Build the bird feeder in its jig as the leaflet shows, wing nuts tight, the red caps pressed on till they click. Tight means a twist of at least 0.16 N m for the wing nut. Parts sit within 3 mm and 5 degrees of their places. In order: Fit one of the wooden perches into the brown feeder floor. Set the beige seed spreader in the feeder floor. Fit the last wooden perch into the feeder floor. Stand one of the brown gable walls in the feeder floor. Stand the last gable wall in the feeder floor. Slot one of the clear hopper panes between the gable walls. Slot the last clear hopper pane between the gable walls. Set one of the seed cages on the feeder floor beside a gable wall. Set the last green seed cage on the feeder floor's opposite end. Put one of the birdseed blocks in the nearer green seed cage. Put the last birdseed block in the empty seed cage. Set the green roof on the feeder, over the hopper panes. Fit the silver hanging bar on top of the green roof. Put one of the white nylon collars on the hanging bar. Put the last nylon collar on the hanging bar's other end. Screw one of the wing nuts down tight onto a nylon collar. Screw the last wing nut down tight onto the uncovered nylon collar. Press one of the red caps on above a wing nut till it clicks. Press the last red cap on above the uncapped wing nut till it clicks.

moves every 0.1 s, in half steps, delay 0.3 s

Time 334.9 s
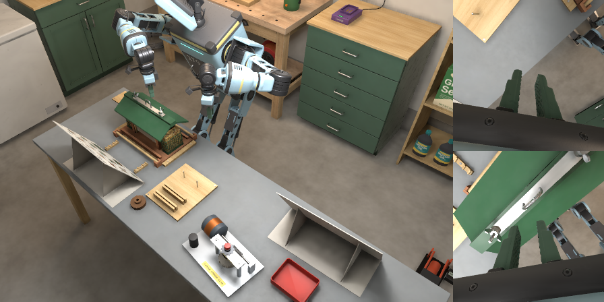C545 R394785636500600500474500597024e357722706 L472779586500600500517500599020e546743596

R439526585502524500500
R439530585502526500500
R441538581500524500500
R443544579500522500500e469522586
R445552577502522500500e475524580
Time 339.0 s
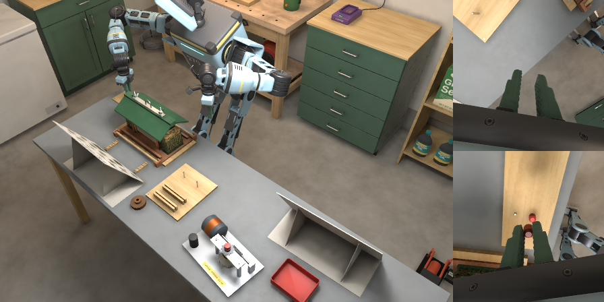C545 R347832702500600500529500596013e334753774 L472779586500600500517500599020e546743596

R520452458500464500500
R520452460500464500500
R518452458500464500500
R518452458500464500500e500470458
R518452458500464500500e504468458
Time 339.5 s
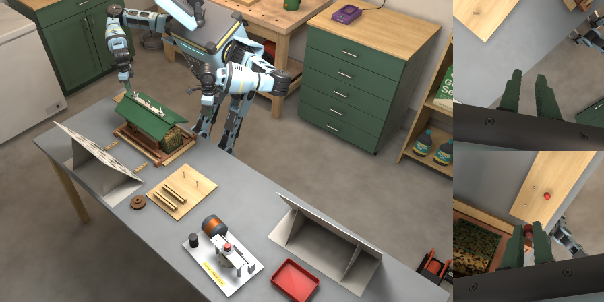C545 R352819690500600500494500600013e333747763 L472779586500600500517500599020e546744596

R518452460500462500500
R520452460500462500500
R520452458500464500500
R518454458500464500500
R518456458500464500500
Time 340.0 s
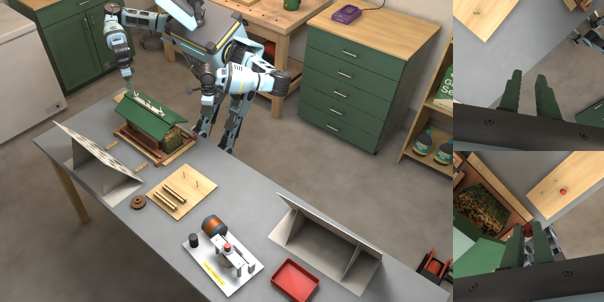C545 R358804678500600501456500590013e334740751 L472779586500600500517500599020e546744596

R520460460500464500500
R520468460500464500500
R518474458498462500500
R518476458500462500500e514484458
R520476458500464500500
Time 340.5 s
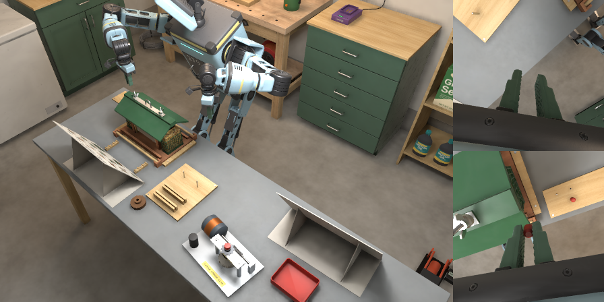C545 R363794668500600501431499572013e337735740 L472779586500600500517500599020e546744596

R520476458500464500500
R520476460500464500500
R518478460498464500500
R518478460498464500500
R514488466500470500500
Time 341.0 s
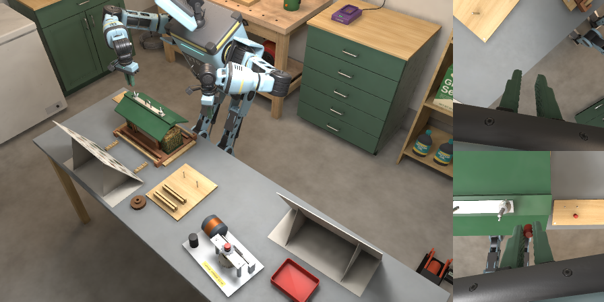C545 R368786655500600501408500540013e341732728 L472779586500600500517500599020e546744596

R510498476500478500500
R506504488
hold
R500500500500500500500
hold
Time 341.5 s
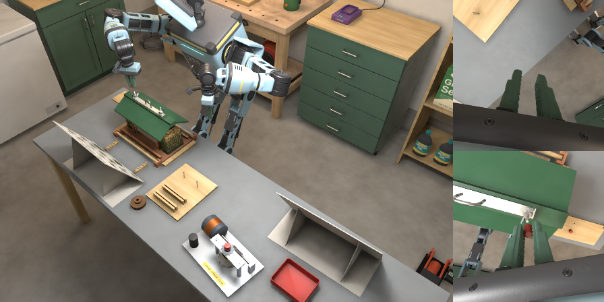C545 R371785649500600500402500521013e344732720 L472779586500600500517500599020e546744596

R500502500
R500514500
R500526502
R498524502
R500516500
R500514500
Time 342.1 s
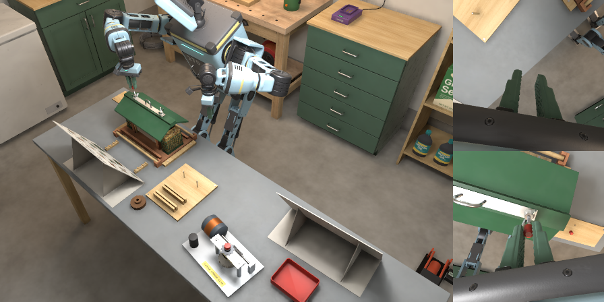C545 R372788649500600501402500521013e343733720 L472779586500600500517500599020e546744596

R500512500
R500506500
hold
hold
R500506500
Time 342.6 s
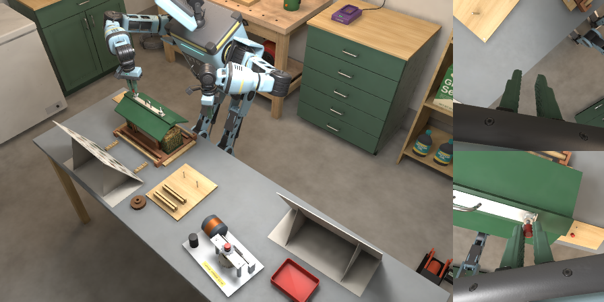C545 R371791649500600500402500521013e343735720 L472779586500600500517500599020e546744596

R500510500
R500512500
R500514500502500500500
R500514500502500500500
hold
hold
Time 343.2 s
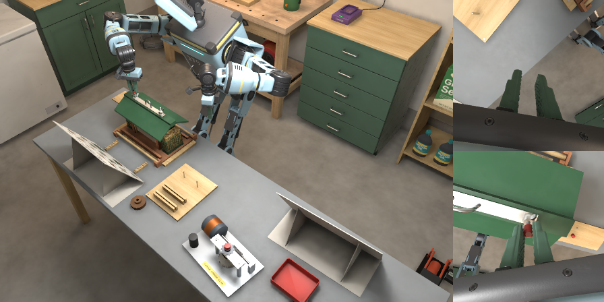C545 R372792649500600501402500521013e343736720 L473779586500600500517500599020e546744596

R500504500
R500498500
R500496500
hold
hold
hold
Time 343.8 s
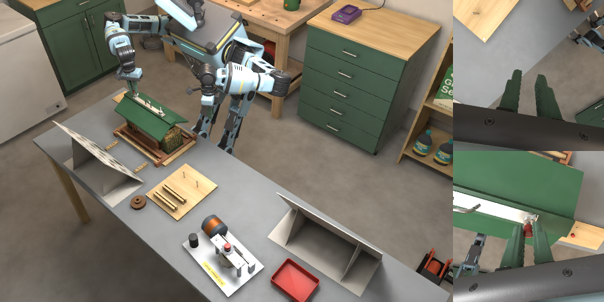C545 R372792649500600501402500521013e343736719 L472779586500600500517500599020e546744596

R500496500500500500511
hold
hold
hold
hold
hold
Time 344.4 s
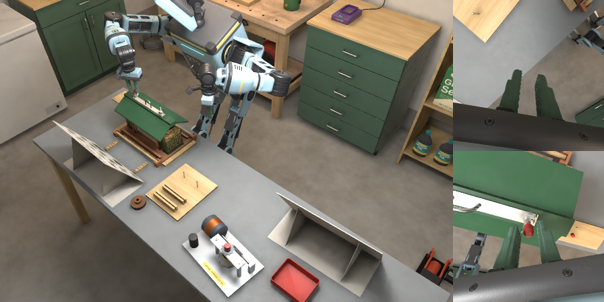C545 R372791649500600501402500521024e343735719 L472779586500600500517500599020e546744596

R500478500e506482500
R500456502
R496446514500492500500
R488456526500484500500
R480486542500474500500
R477520556500464500500
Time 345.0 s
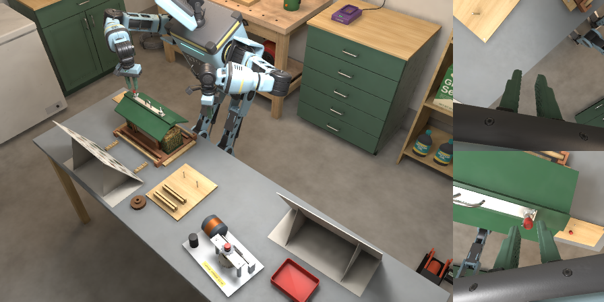C545 R371784650500600501402500518024e344731721 L473779586500600500517500599020e546743596

R475536562500462500500
R473538562500462500500
R475542562502462500500
R475546562502462500500
R475552560500462500500e483530566
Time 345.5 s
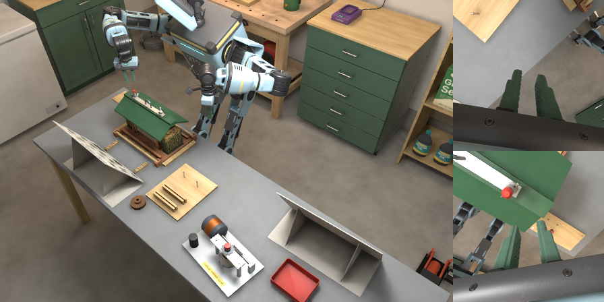C545 R365787664500600500401500487024e337736735 L472779586500600500517500599020e546744596

R473560560500462500500e487532566
R473572562502462500500e489540564
R475580560500464500500e493542564
R477586558500464500500
R477590558500464500500
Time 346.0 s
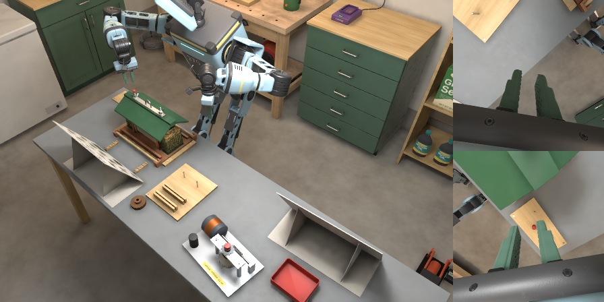C545 R358803681500600501412500452024e333745753 L472779586500600500517500599020e546744596

R475592558500464500500
R475590558500464500500
R479588552500468500500
R482584544500472500500e508524534
R488568528502482500500
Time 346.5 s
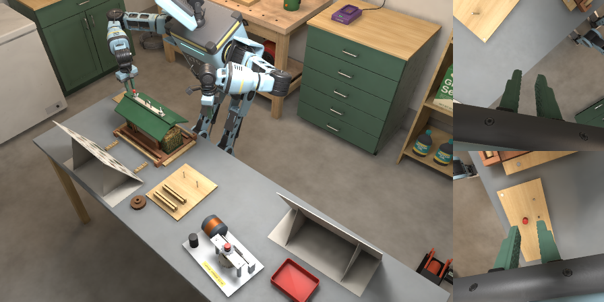C545 R352828697500600501434501425024e333757770 L472779586500600500517500599020e546743596

R494548512
R500526502
hold
R500500500
hold
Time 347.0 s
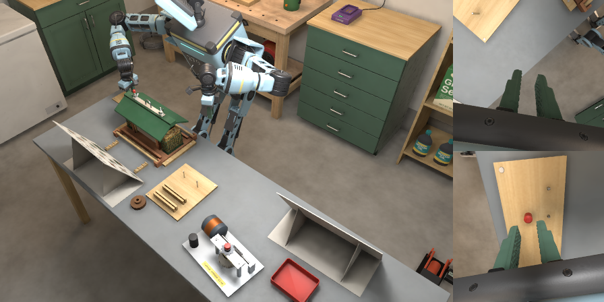C545 R349844704500600502445501417024e334762774 L472779586500600500517500599020e546744596

R500502500
R500520500498500500500
R500538500
R500540500
R498532498
R500518498
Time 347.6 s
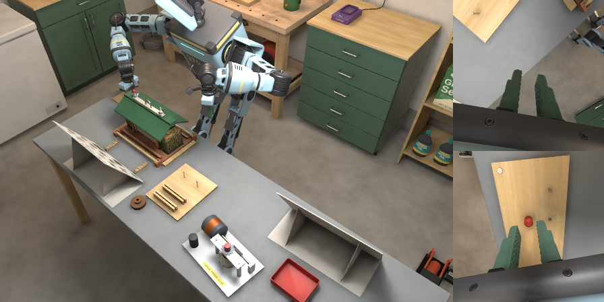C545 R350848704500600501445501417024e334764773 L472779586500600500517500599020e546744596

hold
hold
R500500500500500500483
hold
hold
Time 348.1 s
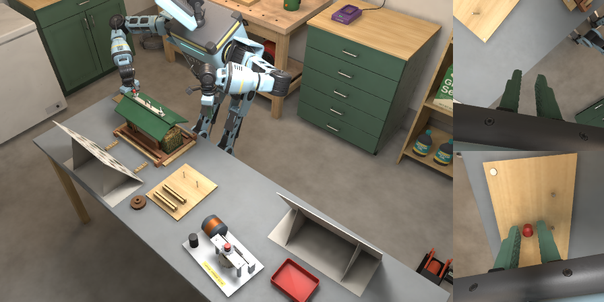C545 R349853704500600501445501417023e334766772 L472779586500600500517500599020e546743596

hold
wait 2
R500476502
R502450500
R504424494500502500500
R508408486500506500500e500466500
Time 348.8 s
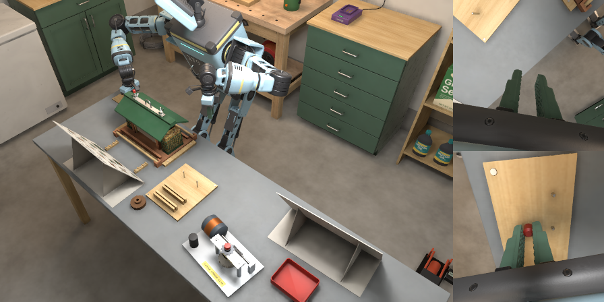C545 R349851704500600501445501417013e334765772 L472779586500600500517500599020e546744596

R518402470500510500500e494458484
R530406456500516500500
R535410450502520498500
R535410448502520498500
R535410448500520500500
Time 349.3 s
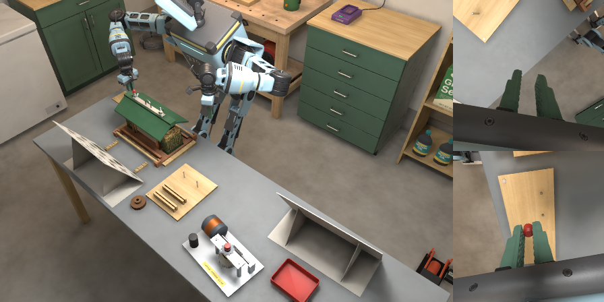C545 R353827698500600500438500421013e333756770 L472779586500600500517500599020e546744596

R537412446500520500500e501450438
R541420440500522500500
R545428432500526500500
R553442425500530500500
R557456419500532500500
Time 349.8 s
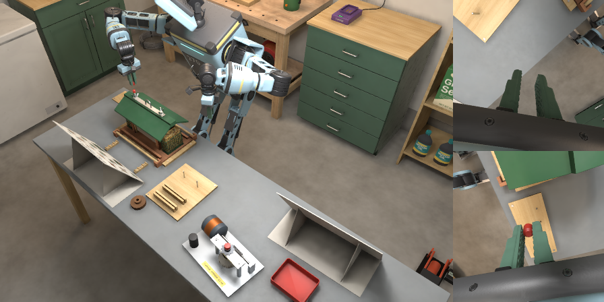C545 R363803683500600501424500435013e333744753 L472779586500600500517500599020e546744596

R559468415500532500500e529466404
R561474413498534498500e537470404
R561476411498534500500e545476403
R561480411498534500500e551476409
R561484411498534500500
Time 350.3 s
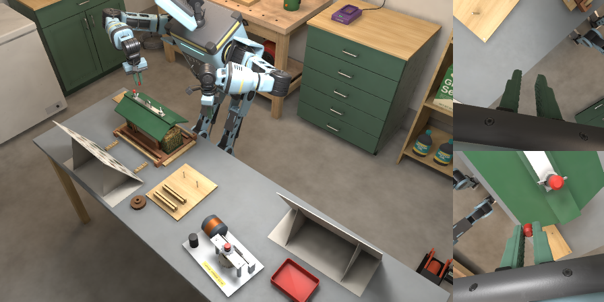C545 R379791660500600501408500461013e340735726 L472779586500600500517500599020e546743596

R561484411500536500500
R561488411500536500500
R561490411498534500500
R559494413498532500500
R555494419498530500500
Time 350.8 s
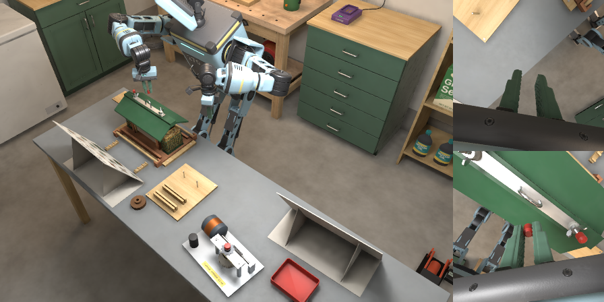C545 R395786635500600501400500494013e357731701 L472779586500600500517500599020e546743596

R543496436498524500500
R528498458498518500500
R512500480
R502500494
hold
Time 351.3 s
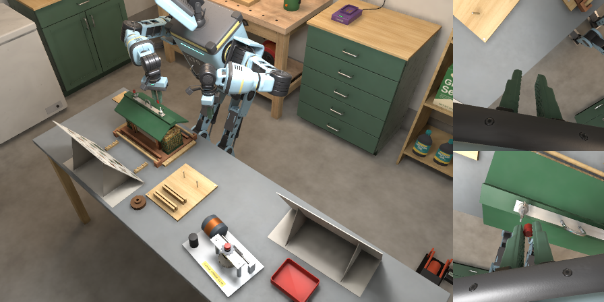C545 R408784616500600501402500520013e375732686 L473779586500600500517500599020e546743596

hold
R500514500500500502500
R500526500
R500526500
R498518500
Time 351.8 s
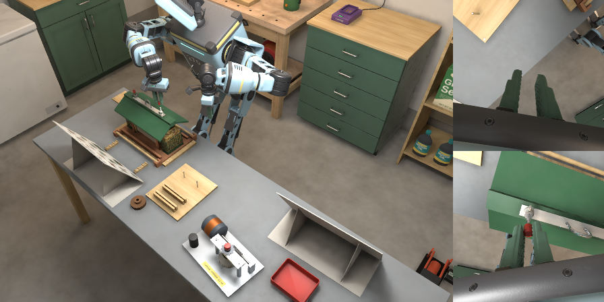C545 R409785615500600500402500520013e376732685 L472779586500600500517500599020e546743596

R500514500
R500512500
hold
hold
hold
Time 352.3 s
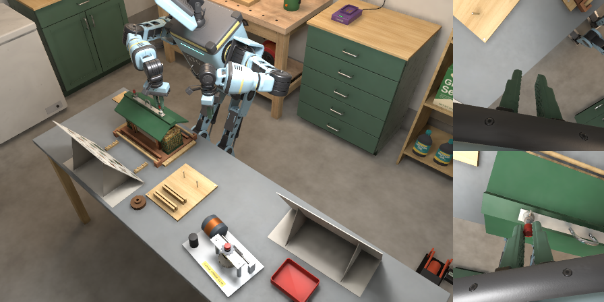C545 R409791615499600500402499520013e375735684 L472779586500600500517500599020e546743596

R500506500
R500510500
R500512500
R500514500502500500500
R500514500
R500514500
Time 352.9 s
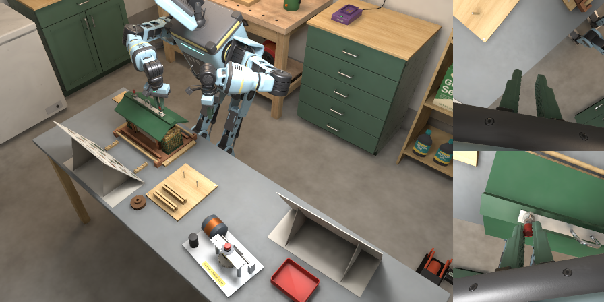C545 R409792615499600500402499520013e375735684 L472779586500600500517500599020e546743596

hold
hold
R500504500
R500498500
R500496502
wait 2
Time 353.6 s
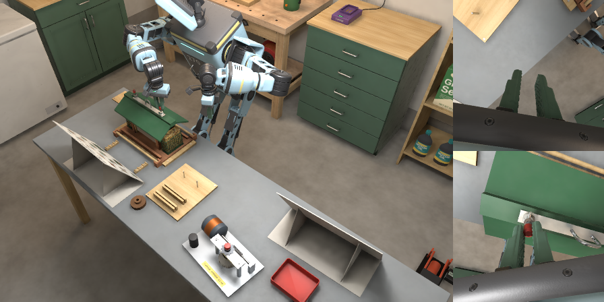C545 R409792615499600501402499520013e376735684 L472779586500600500517500599020e546744596

R500496500500500500511
hold
hold
hold
hold
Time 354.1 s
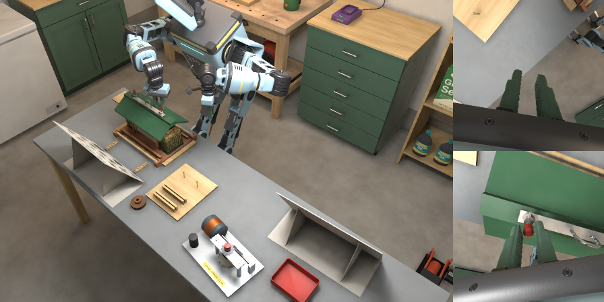C545 R409791616499600501402499520024e375735684 L472779586500600500517500599020e546743596

hold
R500480502
R498458502
R490440512
R480436526500500500536
R459458550e454470543
R443486571e429480561
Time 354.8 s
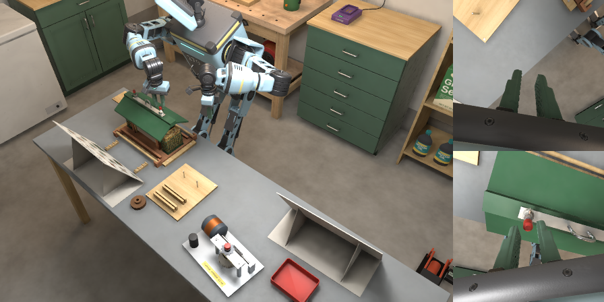C545 R408785616499600501402499520024e375731686 L472779586500600500517500599020e546743596

R435500581e421490571
R435500581e427492575
R435502579e433494579
R435502581
R435502581
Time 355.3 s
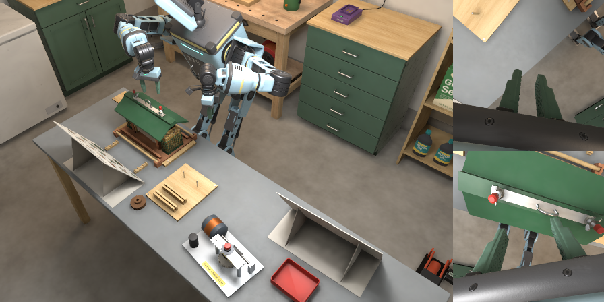C545 R395778633499600500402499520060e358726703 L472779586500600500517500599020e546744596

R435502581
R435500579
R435500579
R435500581
R435502581e475512594
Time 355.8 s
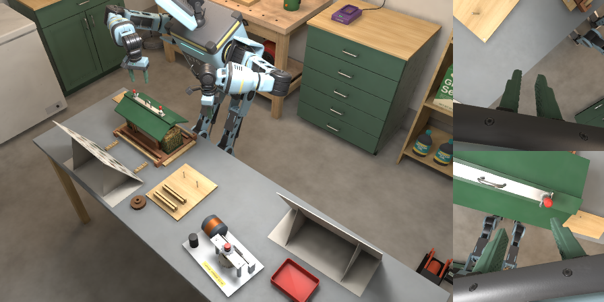C545 R378778655500600500402500520060e343727726 L472779586500600500517500599020e546743596

R437502579
R437500579
R435498579
R435500581
R435502581e503524588
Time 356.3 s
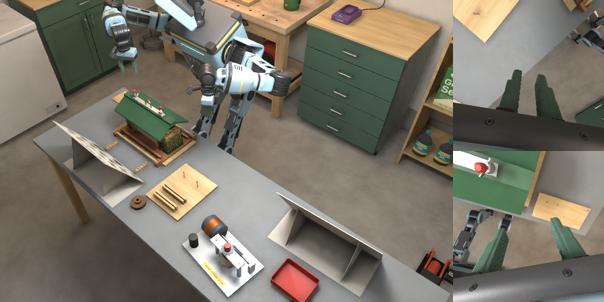C545 R360778677500600500402500520060e336732752 L472779586500600500517500599020e546744596

R437502579
R439500575
R443500569
R455500554
R472500536
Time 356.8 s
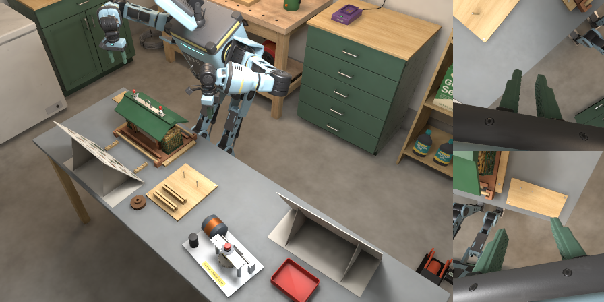C545 R343779699500600500402500520060e337740776 L472779586500600500517500599020e546744596

R486500518
hold
hold
hold
hold
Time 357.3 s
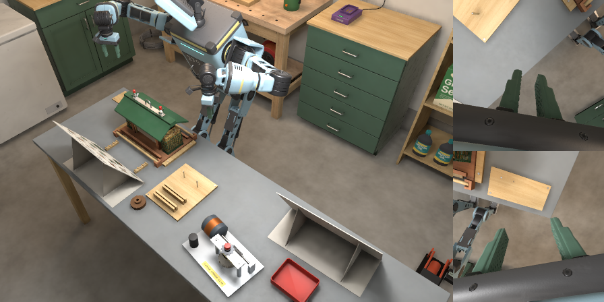C545 R334779710500600501402500520060e339744784 L472779586500600500517500599020e546744596

hold
hold
hold
hold
hold
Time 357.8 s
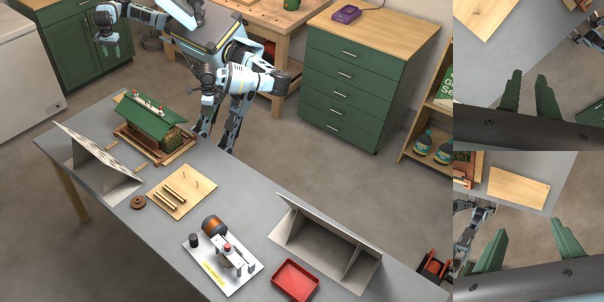C545 R335779710500600501402500520060e339744783 L472779586500600500517500599020e546744596

hold
hold
hold
hold
hold
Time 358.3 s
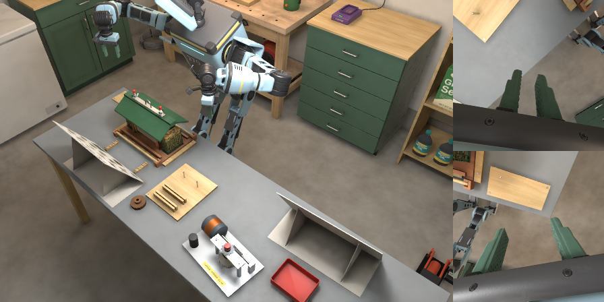C545 R335779710500600501402500520060e339744783 L472779586500600500517500599020e546744596

done
